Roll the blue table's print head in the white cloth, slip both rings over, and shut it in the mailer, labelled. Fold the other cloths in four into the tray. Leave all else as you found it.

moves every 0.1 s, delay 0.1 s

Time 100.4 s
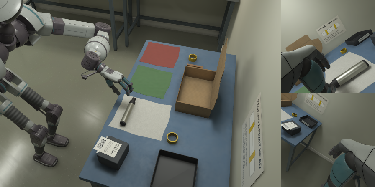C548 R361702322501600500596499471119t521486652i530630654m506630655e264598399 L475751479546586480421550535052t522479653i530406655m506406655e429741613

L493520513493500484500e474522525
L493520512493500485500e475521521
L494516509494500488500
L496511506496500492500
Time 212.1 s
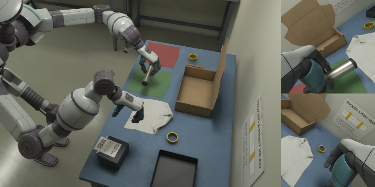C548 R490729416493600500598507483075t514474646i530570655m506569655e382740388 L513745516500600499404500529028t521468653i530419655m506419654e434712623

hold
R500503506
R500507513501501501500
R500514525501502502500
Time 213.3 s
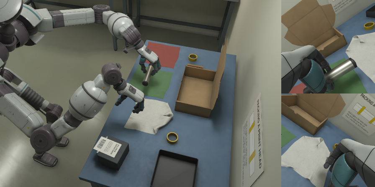C548 R490748447487599504595513473075t513473646i530569655m506569655e388751405 L513745516500600500404500529028t522468653i529419655m506420654e434712623

R502529527
R502529523
R502528520 Lt501476494m501508498
R502526515
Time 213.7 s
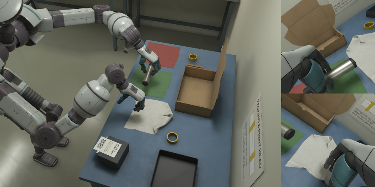C548 R491759458486599504595514472075t513473646i530569655m506569655e388757411 L513745516500600500404500529028t522468653i529419655m506420654e434712623

R501522511
R501517507
R500515503
R500512500e495504498
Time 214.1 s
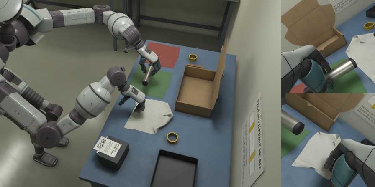C548 R492768462486599504595514472075t513473646i530569655m506569655e386761413 L513745516500600499404500529028t521468653i529420655m506419655e434712623

R499510499e496503497
R499507500e497502498
R499506501
R500503500
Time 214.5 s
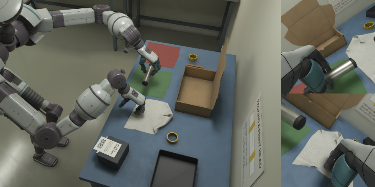C548 R492772462486599504595514472075t513473646i530568655m506569655e385762412 L513745516500600499404500529028t521468653i529420655m506419655e434712623

hold
hold
R497502501 L500499500
R494502501
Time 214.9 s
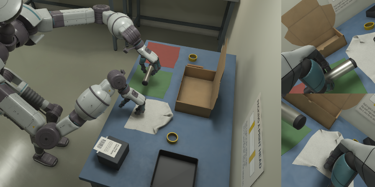C548 R492772462487599504595514472075t513473646i530567654m506569655e385762412 L513745516500600499404500529028t521468653i529420655m506419655e434712624

R490502502
R486503502
R483503502
R482503502
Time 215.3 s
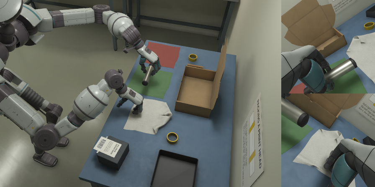C548 R487772463487599504595513472075t513473646i530567654m506569655e382764411 L513745516500600499404500529028t521468653i529420655m506419655e434712624

R482503502
R482503503
R482503503i499502501
R482503503500500501500i499503501
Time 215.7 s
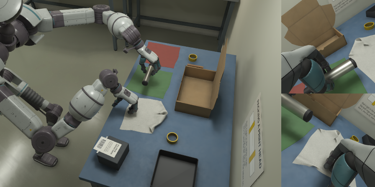C548 R480772464487599504595513472075t513473646i530568655m506569655e379767409 L513745516500600499404500529028t521468653i529420655m506419655e434712624

R482503502i499503501
R482503502i500503500
R482503502i501502500
R482503503i502500500e492504495
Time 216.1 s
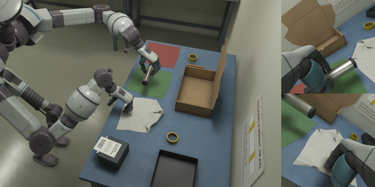C548 R474772465488599504595513472076t513473646i529570655m506569655e375769408 L513745516500600499404500529028t521468653i529420655m506419655e434712624

R482503503i502499500e492504495
R482503503i501497500e492505496
R482503503i500499500e492506497
R484503502i499500500
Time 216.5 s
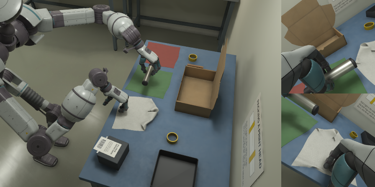C548 R467772466488599504595513472074t513473646i531567654m506569655e372771406 L513745516500600499404500529028t521468653i529420655m506419655e434712624

R487503501
R491502501
hold
R498502500
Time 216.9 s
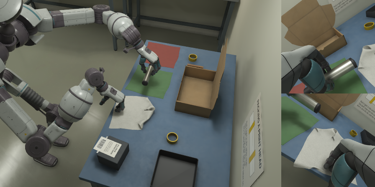C548 R463772466487599504595513472074t513473646i530567654m506568654e371772406 L513745516500600499404500529028t521468653i529420655m506419655e434712624

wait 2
R499502500500501501500
hold
R499502500500503500500
R500502500500504500500
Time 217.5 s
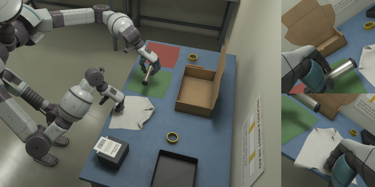C548 R463772466487599504595514471074t513473646i530567654m506568654e371772406 L513745516500600499404500529028t521468653i529420655m506419655e434712624

R500502500500505500500i500502501
R500502500500505501500
R500502500500505500500
R500502500500505500500
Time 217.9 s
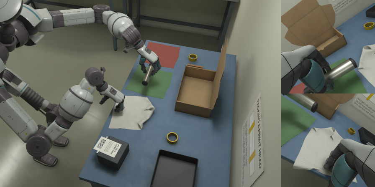C548 R463772466487599505592514464074t513473646i530566654m506568654e372773408 L513745516500600499404500529028t521468653i529420655m506419655e434712624

R500502500500505500500
R500502500500505501500
R500502500500505501500
R500502500500505500500
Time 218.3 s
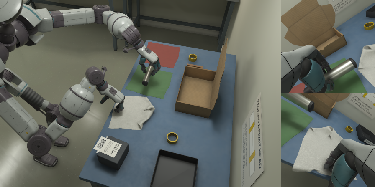C548 R463772467487599506590514458073t513473646i530566654m506568654e372773410 L513745516500600499404500529028t521468653i529420655m506419655e434712624

R500502500500504500500
hold
hold
R500499499499500500500
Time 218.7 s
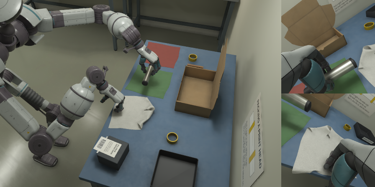C548 R463772467488599507588514455073t513473646i530566654m506568654e373774410 L513745516500600499404500529028t521468653i529420655m506419655e434712624

R499495498499499499500
R499489496498497497500
R498484495498496495500
R497484492497495492500
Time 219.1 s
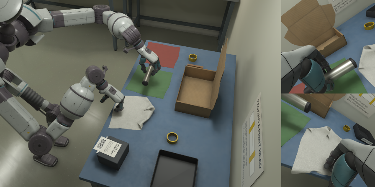C548 R463769466490599505589511457075t513473646i530568655m506568655e373772408 L513745516500600499404500529028t521468653i529420655m506419655e434712624

R495487490496495489500e486496478
R494492487495494486500
R493495486495494485500
R493497485495494484500
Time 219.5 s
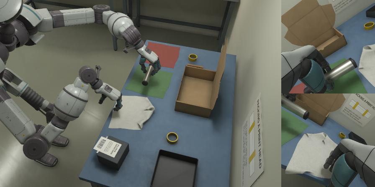C548 R462765461506600499593494463075t513473646i530568655m506568655e365772399 L513745516500600499404500529028t521468653i529420655m506419655e434712624

R493496485495494484500
R493497485495493484500
R493498486495494484500
R494501486495494483500
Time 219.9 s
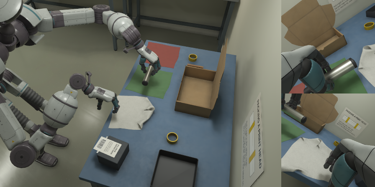C548 R461763455528596493592471473075t513473646i530568655m506568655e351773389 L513745516500600499404500529028t521468653i529420655m506419655e434712624

R495504488495495483500e458502478
R496507488496496483500e457503481
R497510490496496482500e457506486
R497514491497496482500e456510491
